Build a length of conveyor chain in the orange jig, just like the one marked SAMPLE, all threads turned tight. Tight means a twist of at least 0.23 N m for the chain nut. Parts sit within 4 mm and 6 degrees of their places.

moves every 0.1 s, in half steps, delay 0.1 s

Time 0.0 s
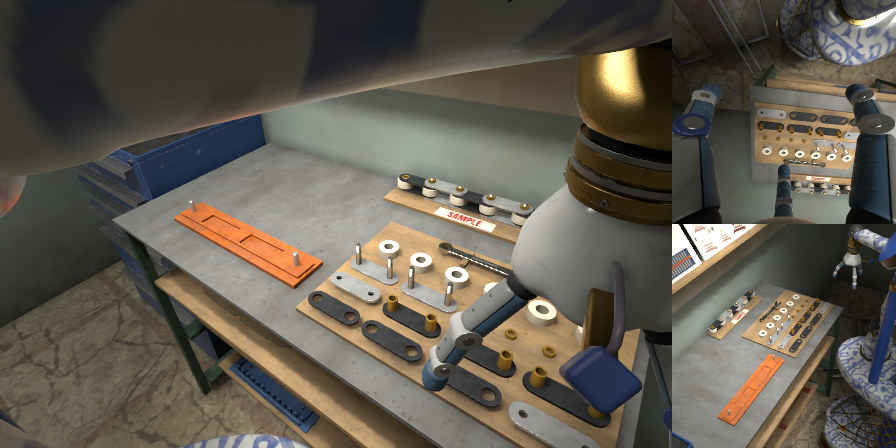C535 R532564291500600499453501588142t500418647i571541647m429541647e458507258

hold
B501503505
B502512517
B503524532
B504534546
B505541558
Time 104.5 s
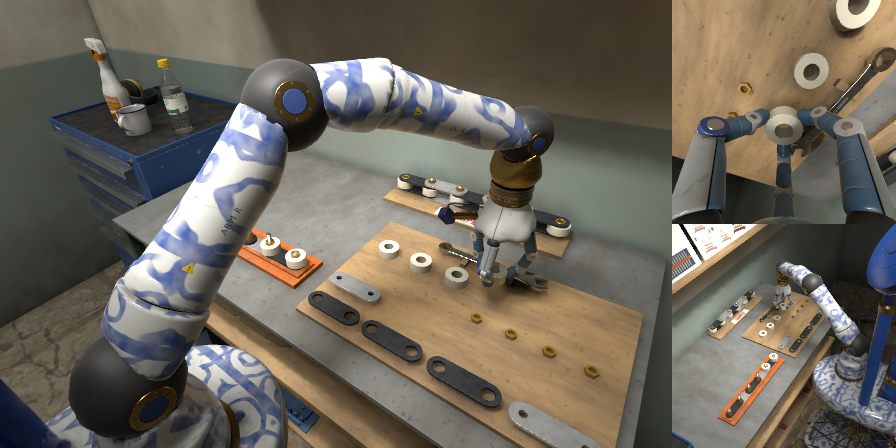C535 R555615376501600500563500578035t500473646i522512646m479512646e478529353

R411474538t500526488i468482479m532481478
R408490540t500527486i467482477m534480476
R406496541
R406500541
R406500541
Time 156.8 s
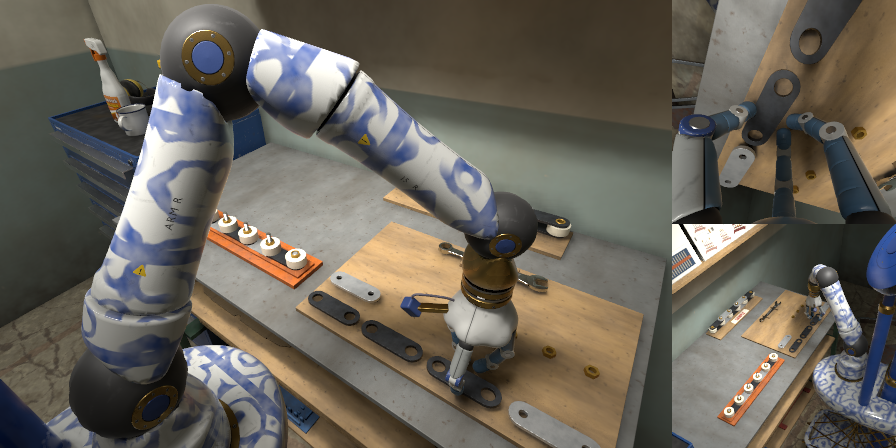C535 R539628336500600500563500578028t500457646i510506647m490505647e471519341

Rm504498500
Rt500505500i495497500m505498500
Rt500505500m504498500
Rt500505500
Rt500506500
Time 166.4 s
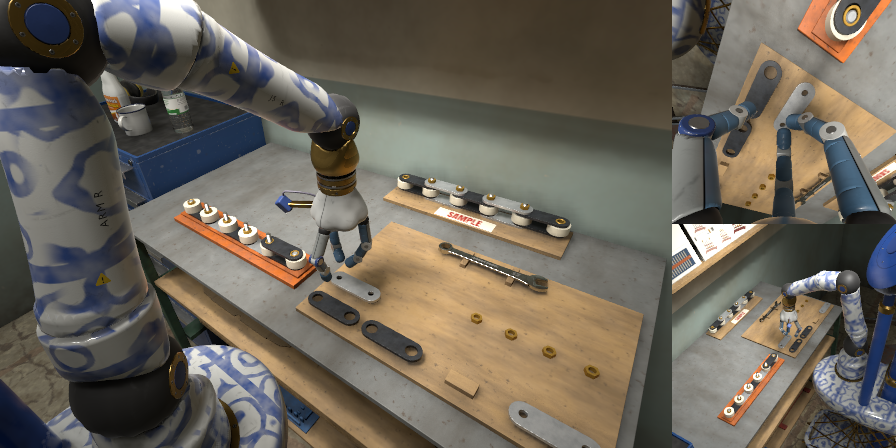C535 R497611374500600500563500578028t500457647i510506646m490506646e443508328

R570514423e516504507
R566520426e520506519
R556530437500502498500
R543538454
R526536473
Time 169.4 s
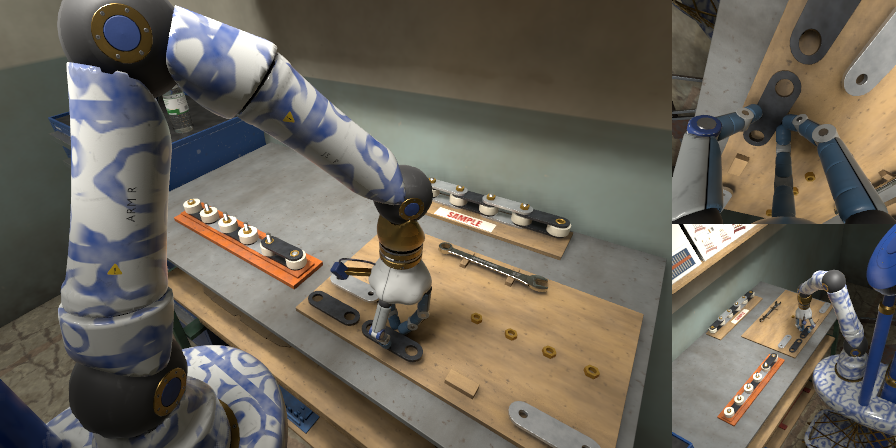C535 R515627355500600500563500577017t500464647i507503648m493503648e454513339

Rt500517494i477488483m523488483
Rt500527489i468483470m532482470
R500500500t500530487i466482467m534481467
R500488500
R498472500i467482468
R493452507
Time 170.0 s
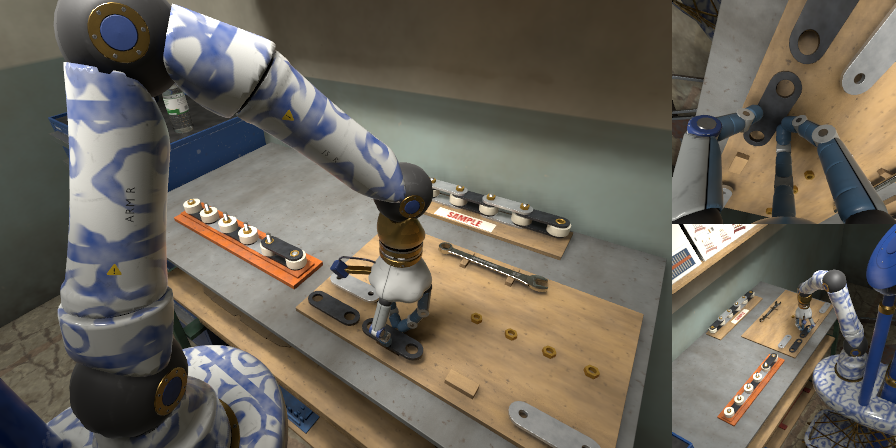C535 R515624355500600500564500577015t500465646i505503647m495503647e452512337

R483438517
R464440537
R446450554498500502500
R435468568
R431482573
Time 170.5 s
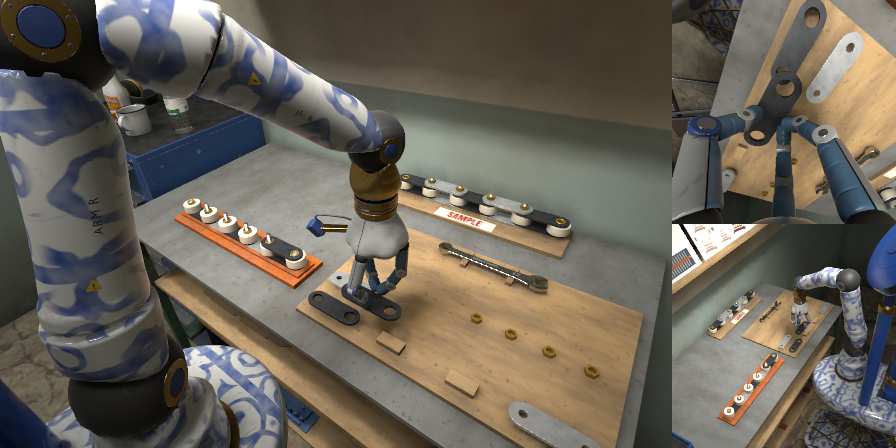C535 R503611366500600500564500577015t500465646i505503647m495503647e445508326

R429492573
R427498573
R427500573
R429500573
R429500573e477506532
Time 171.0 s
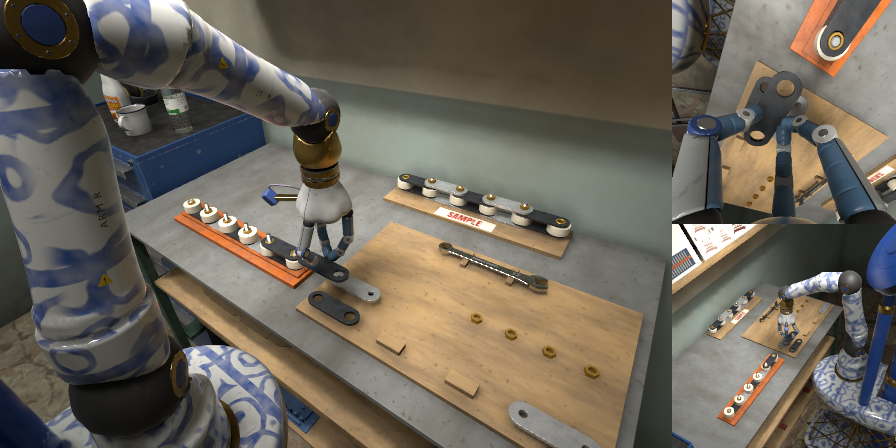C535 R485610384501600499564500577015t500465646i505503647m495503647e442507327

R427500573
R427498573
R429498573
R430500575
R430500575
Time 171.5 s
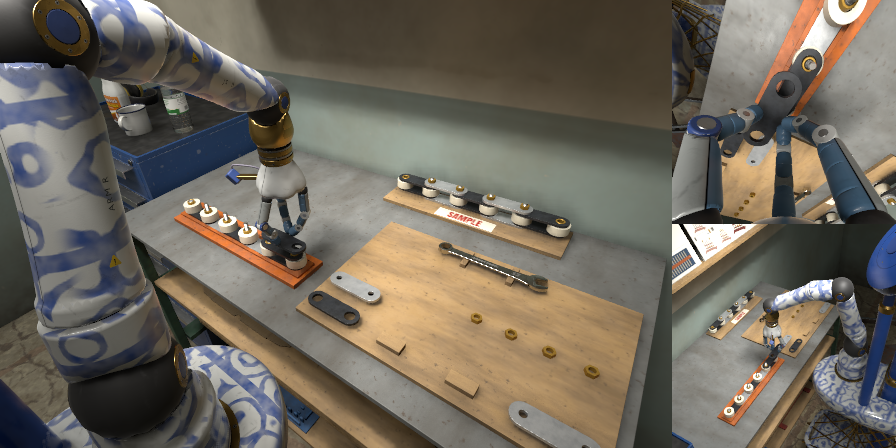C535 R463610406500600499564500577015t500465646i505503647m495503647e434511339

R429500573
R427500573
R429500573e466526549
R431500573
R438504566
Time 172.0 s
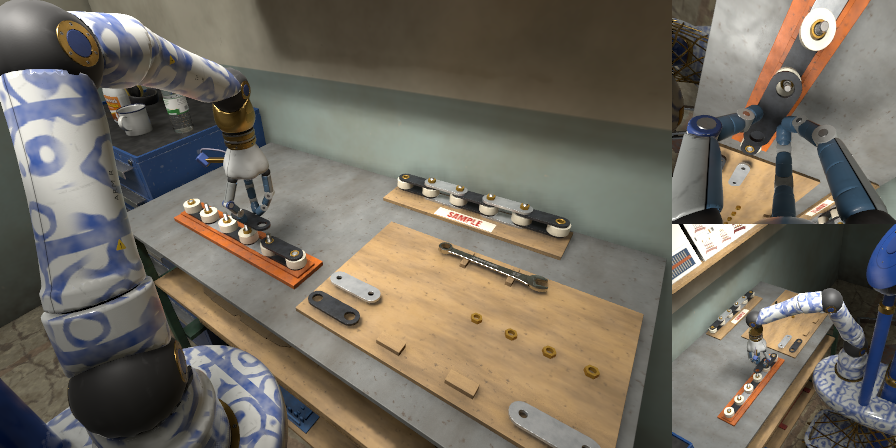C535 R443610426500600499564501577015t500465646i505503647m495503647e425518352

R450508553
R466512536
R481514520
R493510509
hold
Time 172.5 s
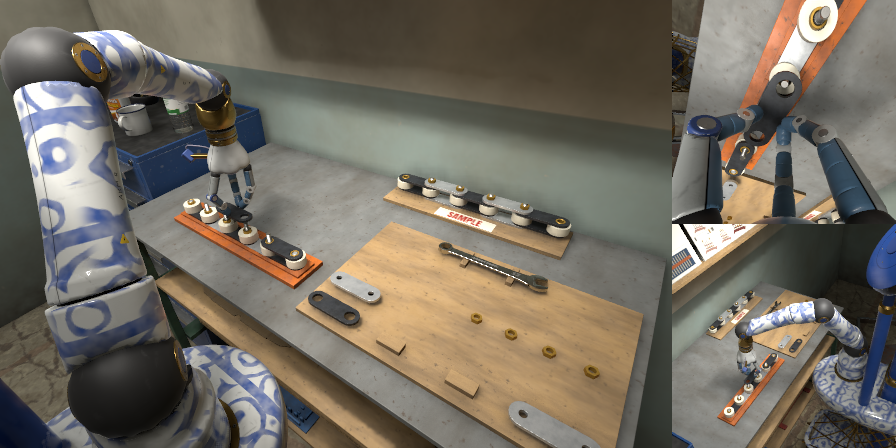C535 R434613435500600499564500577015t500465646i505503647m495503647e421523359

hold
hold
hold
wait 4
R500510498500498500500
R499522496
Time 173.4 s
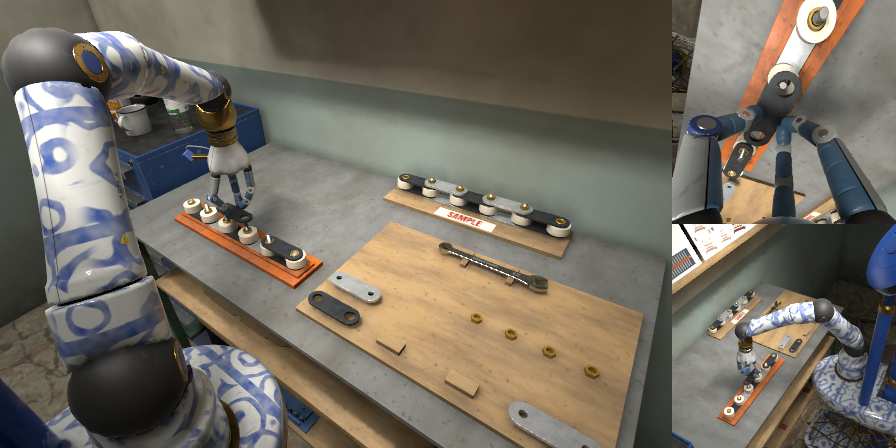C535 R434613435500600500563500577015t500465646i505503647m495503647e422523359

R500526498
R500524498
hold
R500502500
hold
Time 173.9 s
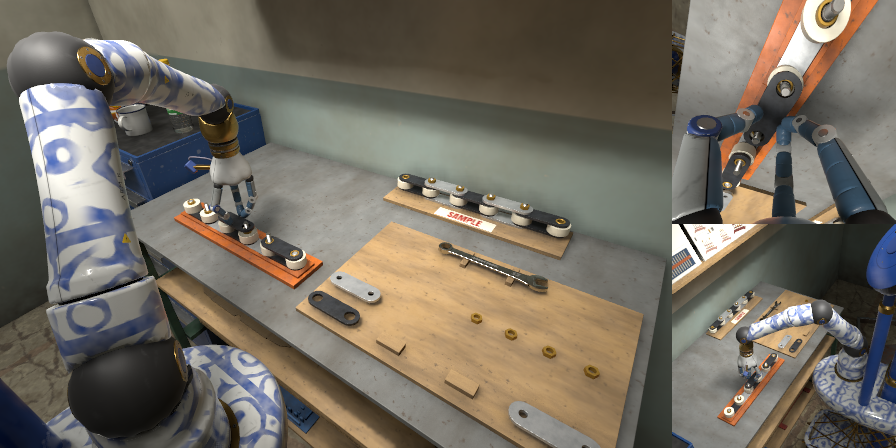C535 R434619434500600500563500578015t500465646i505503647m495503647e421524360

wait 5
R500500500
R500502500
R500502500
R500502498
R500504498
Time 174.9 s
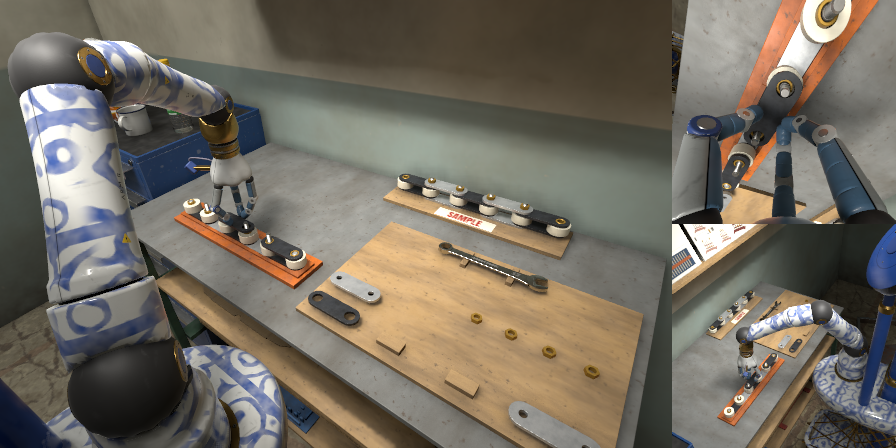C535 R434620434500600500563500578015t500465646i505503647m495503647e421524361

R500506500
R500508500
R500506500
hold
hold
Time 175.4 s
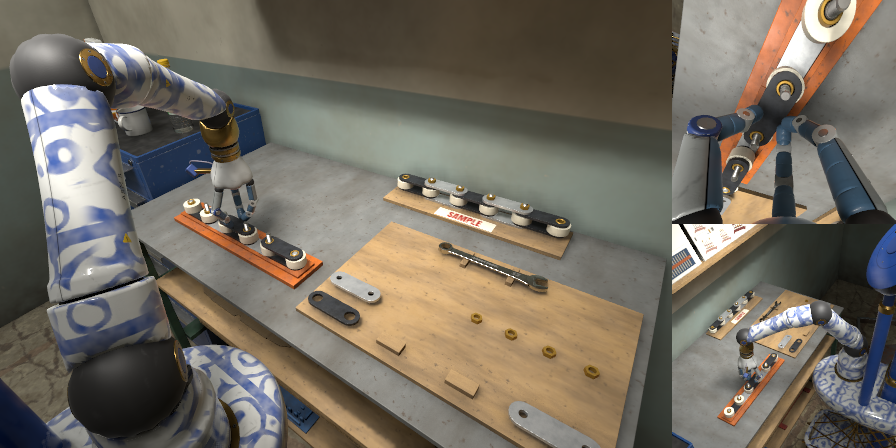C535 R434622434500600500563500578015t500465646i505503647m495503647e421524361

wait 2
Rt500488500i500500498m501499497
Rt500482499i505503500m495503500
Rt500480499i505504500m495504500
Rt500491500
Rt500504501
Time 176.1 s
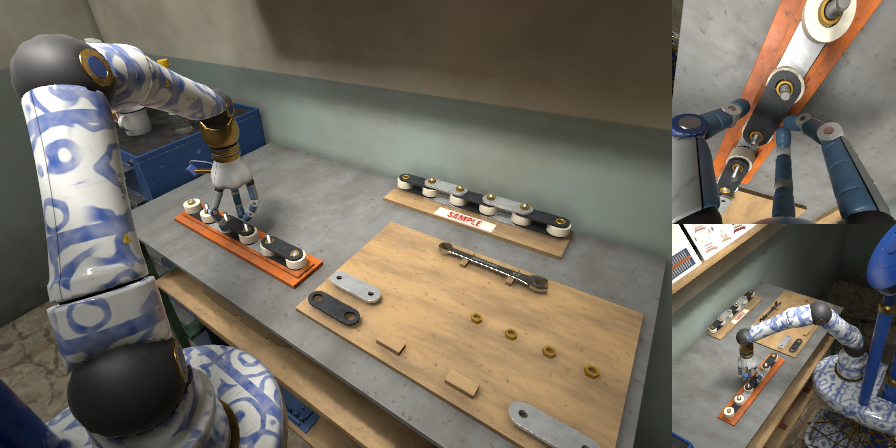C535 R434622434500600500563500578034t500446645i509505646m491505647e421524361

Rt500509501
Rt500508501
hold
hold
Rt500501500
hold
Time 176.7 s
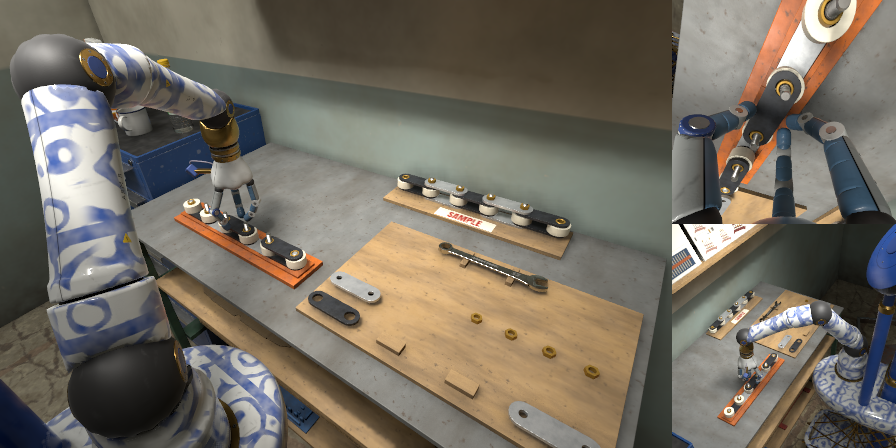C535 R434622434500600500563500578028t500457647i510506646m490506647e421524361

hold
R503482495
R510462488
R527456471
R544462452
R558474437
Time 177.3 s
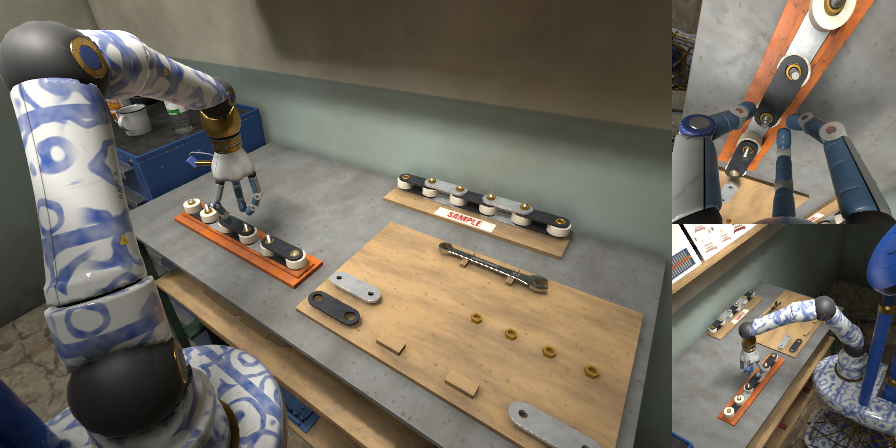C535 R438614430500600500563500578028t500457647i510506646m490506647e423521357

R565486428e524470449
R568492425
R568496425
R568500425
R569500427
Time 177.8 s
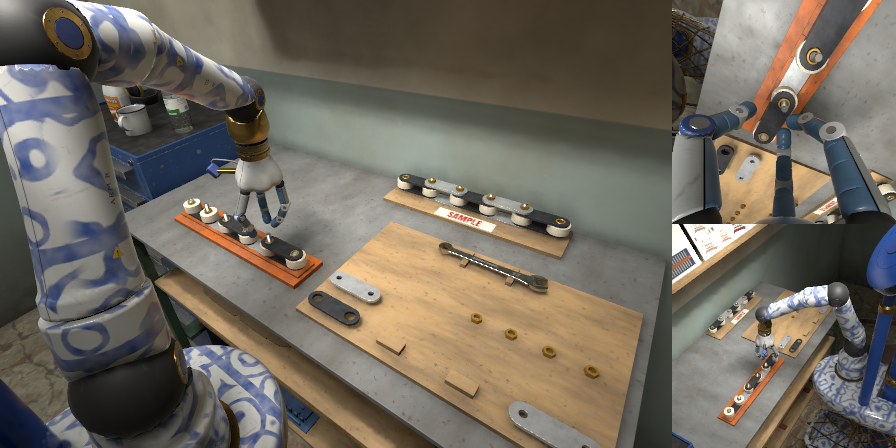C535 R458611408500600500563500578028t500457647i510506646m490506647e433511340

R569500427
R568502425
R568504425
R569506427
R567514428
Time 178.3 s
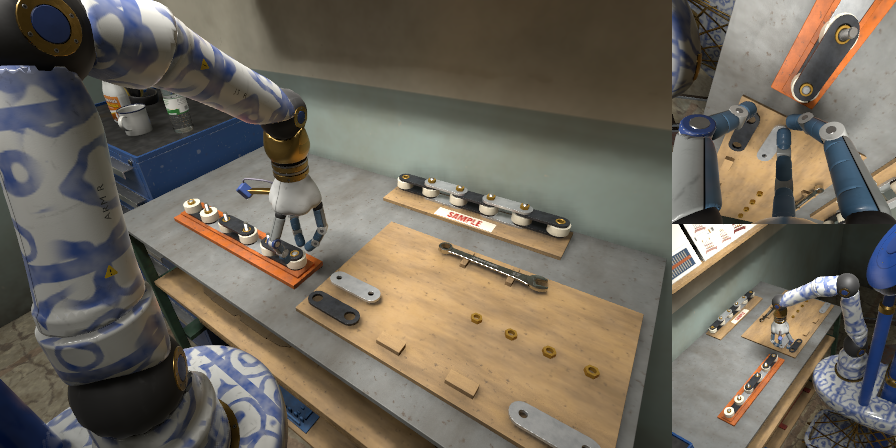C535 R478612388500600500563500578028t500457647i510506646m490506647e440508329

R563522430
R553530442
R541534456500502498500
R524532476
R510526488
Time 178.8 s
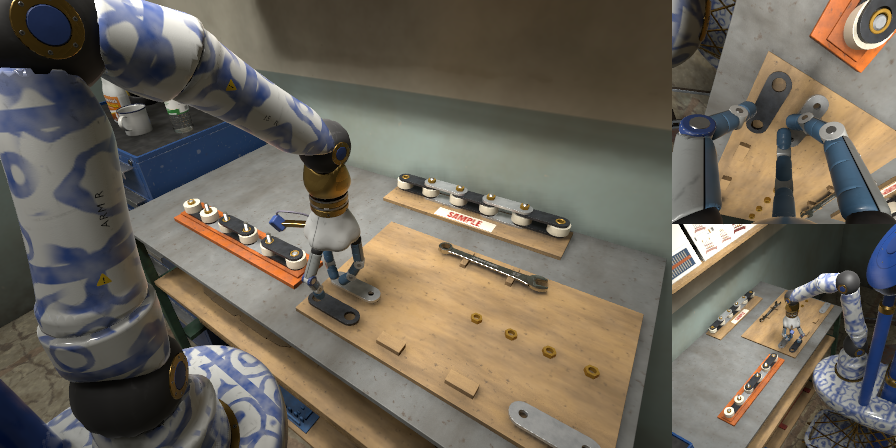C535 R490619375500600500563500577028t500457647i510506646m490506647e442508328

R504516497
hold
hold
hold
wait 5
R500514498e495504517
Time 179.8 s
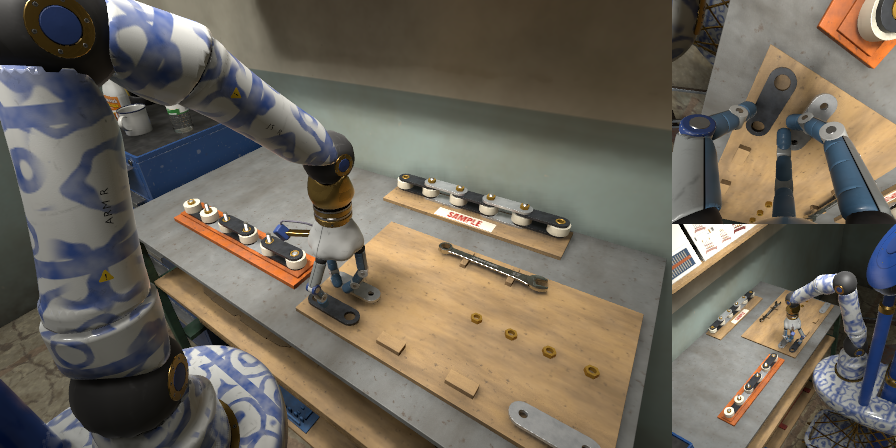C535 R491622374500600500563500577028t500457647i510506646m490506647e443509331

R500526498e497506527
R500524498
R500518498
R500510500
hold
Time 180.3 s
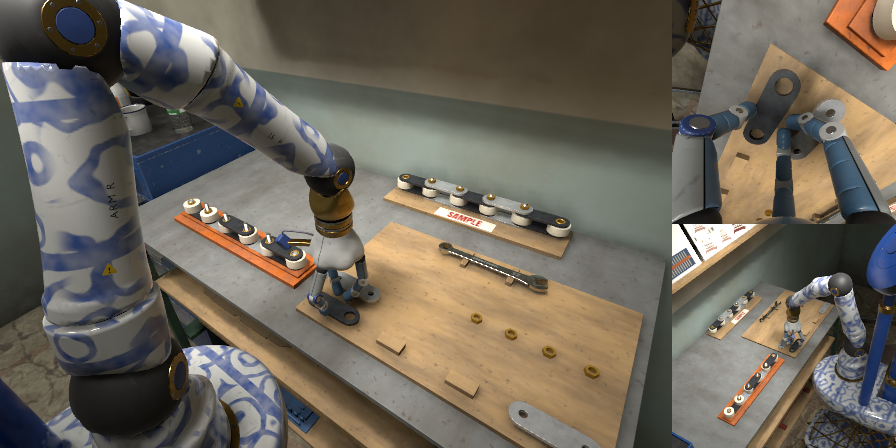C535 R491627373500600500563500577028t500457647i510506646m490506647e443510336

hold
hold
Ri496498500m505497500
hold
Ri496498500
Ri497498500
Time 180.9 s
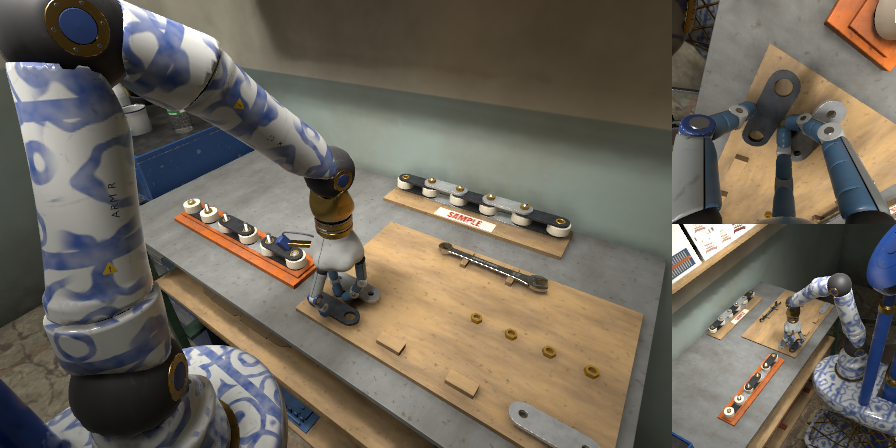C535 R491627374500600500563500577024t500457647i507504647m493504647e443510336

Rt500509499i491495495m510495494
Rt500520495i479488484m521488484
Rt500530490i470483472m531483472
Rt500527489i468483470m533483469
hold
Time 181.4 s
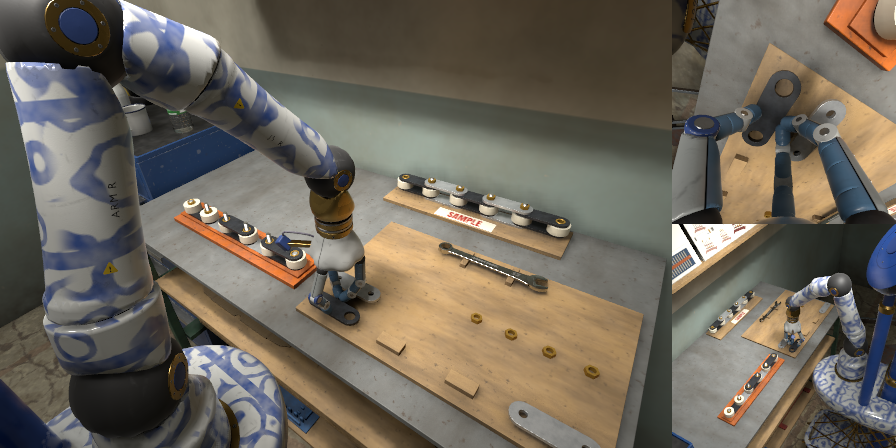C535 R491627374500600500563500577015t500463646i505501645m495501646e443510336

hold
R500486500
R498468500
R489448508
R477436522
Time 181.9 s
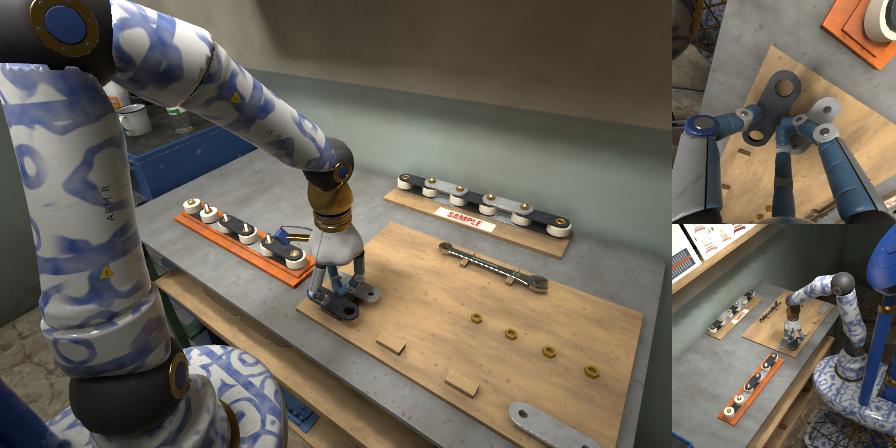C535 R490621374500600500563499577015t500463646i505502645m495501646e442508330

R457442544
R440454561
R431472571
R427486573
R426496576
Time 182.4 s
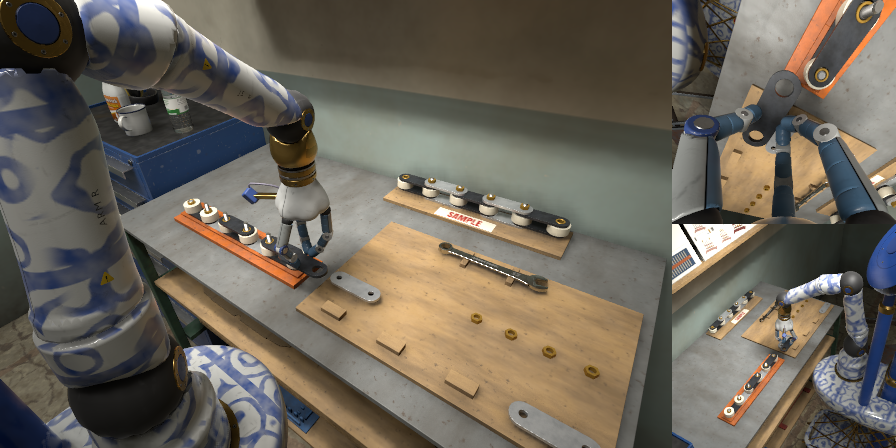C535 R474610391501600500563499577015t500463646i505502645m495501646e439508328

R424498576
R424500578
R426500578e465518553
R426500576
R424500576
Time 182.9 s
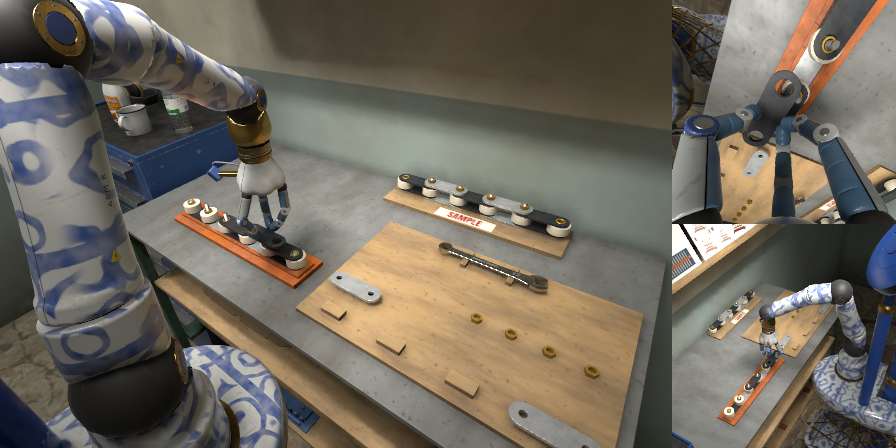C535 R453610411501600499563500577015t500463646i505502645m495501646e430512341

R426500578
R426500578
R426500576
R426500576
R426500578
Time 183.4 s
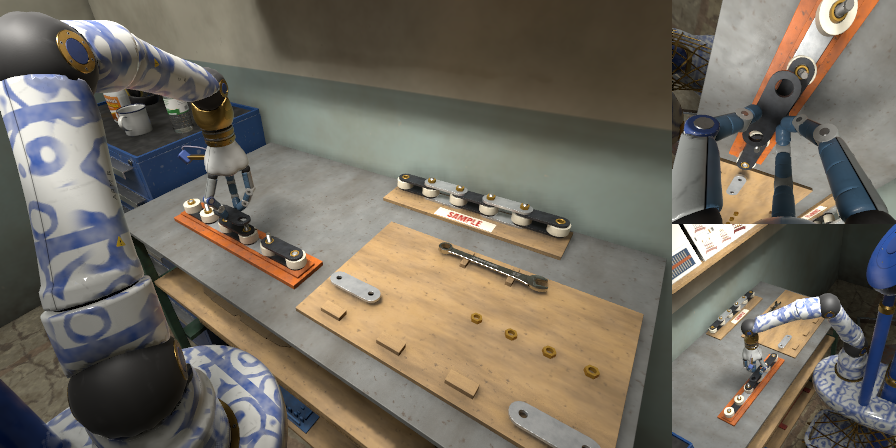C535 R431610432501600499564500577015t500463646i505502645m495501646e421520356

R426500578
R426500578e467556556
R428502575e469564558
R433506569
R445508558
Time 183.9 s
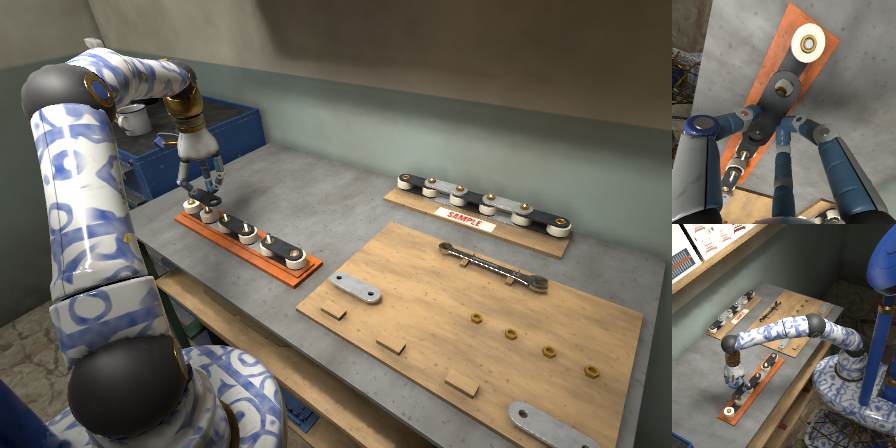C535 R411611452501600499564500577015t500463646i505502645m496501646e413537372

R464514539
R482518523
R492510512
hold
hold
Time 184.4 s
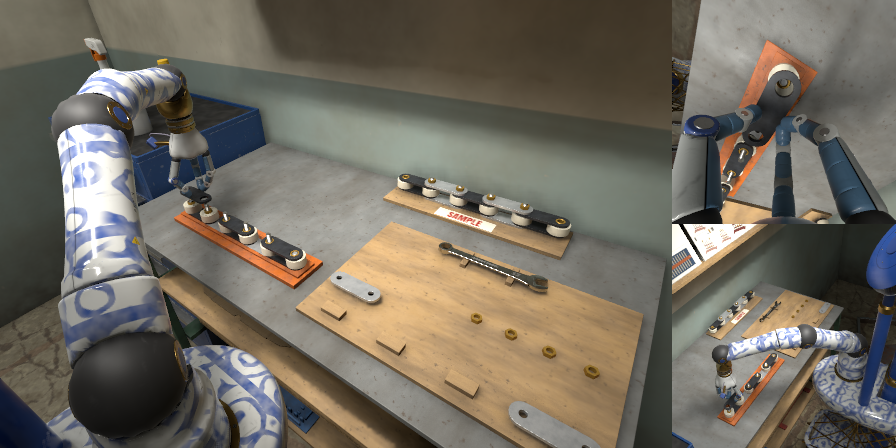C535 R405614458500600500564500577015t500463646i505502645m496501646e412544377

R502500500500498500500
hold
hold
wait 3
R500510498
R500522498
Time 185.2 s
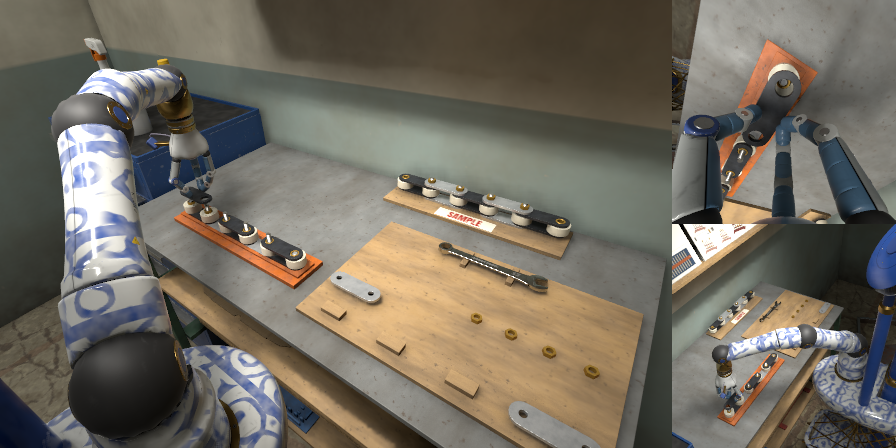C535 R405614458500600500563500578015t500463646i505502645m496501646e412544377

R500526498
R500522500
R500512500
hold
hold
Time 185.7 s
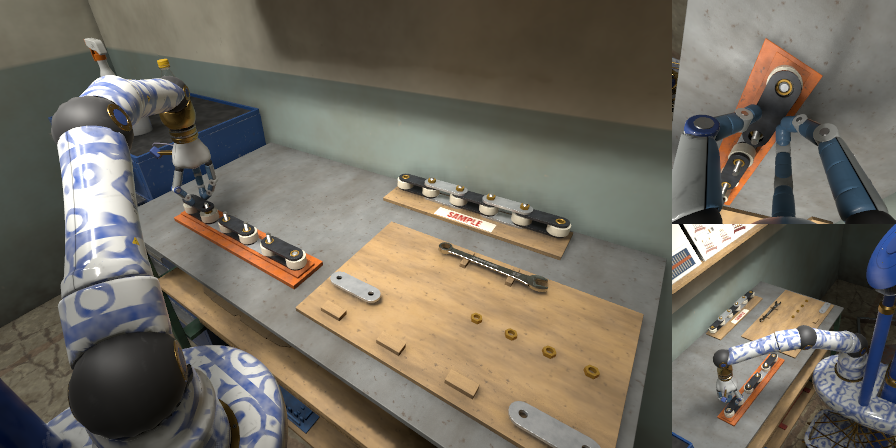C535 R405620458500600500563500578015t500463646i505502645m496501646e411545377

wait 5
R502500500
hold
R500502500
R500504498
R500504498
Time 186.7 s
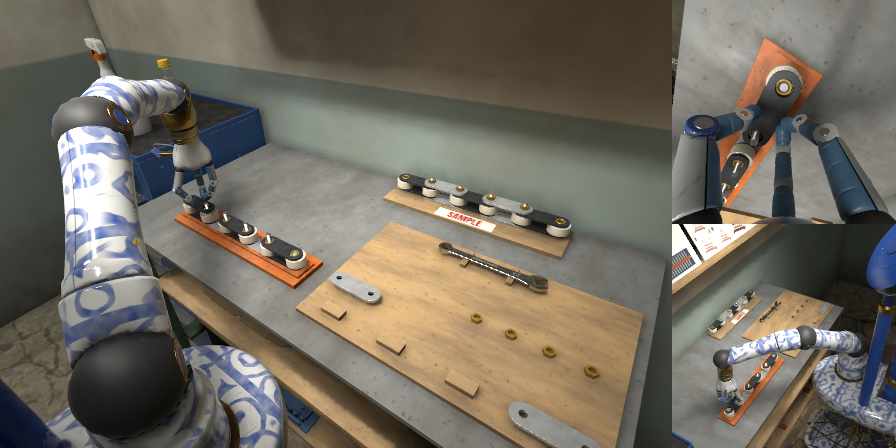C535 R405621458500600500563500578015t500463646i505502645m495501646e411545377

R500506500
R500508500
hold
hold
hold
